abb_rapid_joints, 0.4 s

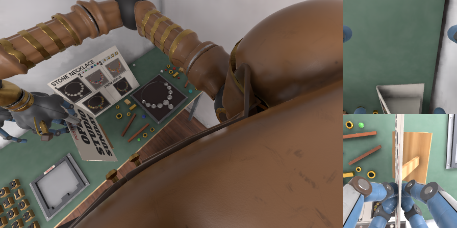R joints 3 90 -84 110 92 -96 61, 460 181 328, -1 -1 -100, 71 71 -1, 2, tips 0 -14 175, 9 -1 177, 0 8 177, -12 -3 175. L joints 60 72 -85 84 82 -87 -111, 738 418 167, 2 -20 -98, 68 72 -13, 190, tips 0 105 179, 105 0 179, 0 -105 179, -105 0 179. Torso joints 453. Base. Camera 85 -32 814, 31 -25 -92, -61 -79 0
T_ROB_R: MoveAbsJ [3.5,89.6,-84.3,109.5,91.8,-95.7,61.1], vmax, fine, tool0;
T_ROB_R: g_MoveTo 2.3;
T_ROB_R: Set_thumb [0.0,-13.9,175.5];
T_ROB_R: Set_index [8.8,-1.1,177.4];
T_ROB_R: Set_middle [-0.5,8.0,177.0];
T_ROB_R: Set_ring [-12.4,-2.7,174.9];
T_ROB_L: MoveAbsJ [60.3,72.2,-84.5,83.7,81.9,-87.5,-110.8], vmax, fine, tool0;
T_ROB_L: g_MoveTo 190.3;
T_ROB_L: Set_thumb [0.0,105.0,179.0];
T_ROB_L: Set_index [104.9,0.0,178.8];
T_ROB_L: Set_middle [0.0,-104.9,178.8];
T_ROB_L: Set_ring [-104.9,0.0,178.8];
Set_torso [453.2];
Set_base [0.0,0.0,0.0];

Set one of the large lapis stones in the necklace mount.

T_ROB_R: MoveAbsJ [-4.7,89.1,-86.4,101.8,89.4,-93.5,53.7], vmax, fine, tool0;
T_ROB_R: g_MoveTo 0.0;
T_ROB_R: Set_thumb [5.0,3.2,164.5];
T_ROB_R: Set_index [-39.2,-1.1,129.4];
T_ROB_R: Set_middle [2.5,-40.0,126.0];
T_ROB_R: Set_ring [7.6,15.3,160.9];
T_ROB_L: MoveAbsJ [60.3,72.4,-84.4,83.9,82.0,-87.6,-110.6], vmax, fine, tool0;
T_ROB_L: g_MoveTo 190.1;
T_ROB_L: Set_thumb [0.0,105.1,179.0];
T_ROB_L: Set_index [104.8,0.0,179.3];
T_ROB_L: Set_middle [0.0,-104.8,179.3];
T_ROB_L: Set_ring [-104.8,0.0,179.3];
Set_torso [450.6];
Set_base [0.0,0.1,0.0];
